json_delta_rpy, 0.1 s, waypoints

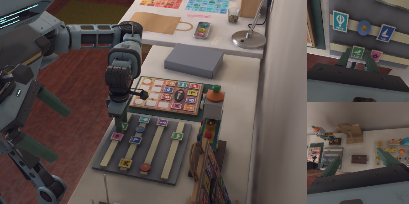R 610 -209 452, 54 36 -76, 50 -87 -5, 110. L 407 244 35, -1 1 -100, 29 -96 -1, 45. Base. Camera 1055 -569 951, -42 66 -62, 85 53 -1

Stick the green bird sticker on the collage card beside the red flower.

{"right": {"position": {"x": -0.1, "y": -0.7, "z": -0.6}, "rotation": {"roll": 0.0, "pitch": 0.2, "yaw": -0.2}}, "left": {"position": {"x": -0.1, "y": 0.3, "z": -1.8}, "rotation": {"roll": 0.0, "pitch": -0.1, "yaw": 0.5}}, "base": {"forward": -0.1, "left": -0.1, "turn_left": 0.0}}
